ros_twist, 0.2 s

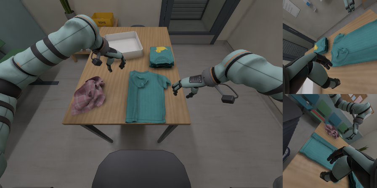R 393 -171 941, 1 0 -100, 35 94 0, 36, tips 13 15 104, 17 64 105, 3 64 105. L 525 118 965, 0 18 -98, -58 80 14, 40, tips 13 -13 105, 18 -66 105, 4 -65 106. Base. Head 0 48. Camera 156 -1 1319, 54 0 -84, 0 -100 0

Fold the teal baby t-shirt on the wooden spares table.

right_twist: {linear: {x: 0.047, y: -0.004, z: -0.013}, angular: {x: 0.01, y: 0.01, z: -0.35}}
right_gripper: {position: 0.034}
right_thumb: {thumb_x: -0.001, thumb_y: 0.006, thumb_z: 0.000}
right_index: {index_x: 0.000, index_y: -0.005, index_z: 0.000}
right_middle: {middle_x: 0.000, middle_y: -0.005, middle_z: 0.000}
left_twist: {linear: {x: -0.059, y: -0.034, z: -0.013}, angular: {x: -0.04, y: 0.05, z: -0.22}}
left_gripper: {position: 0.040}
left_thumb: {thumb_x: 0.000, thumb_y: 0.000, thumb_z: 0.000}
left_index: {index_x: 0.000, index_y: 0.000, index_z: 0.000}
left_middle: {middle_x: 0.000, middle_y: 0.000, middle_z: 0.000}
cmd_vel: {linear: {x: 0.000, y: 0.000}, angular: {z: 0.00}}
head: {pan: 0.00, tilt: 0.00}
